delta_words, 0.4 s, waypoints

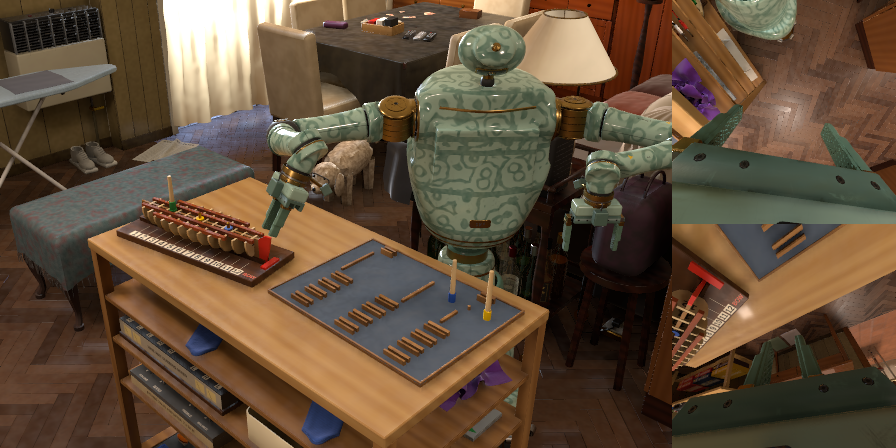R -158 812 1526, -43 88 -21, 44 0 -90, 31. L 632 921 1626, 0 100 0, 100 0 0, 110. Base. Camera 1016, 0 47 88, 100 1 0

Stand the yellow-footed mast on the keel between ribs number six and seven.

R right 135 down 9 near 69 ccw 15 L right 0 tipaway 0 B500500500
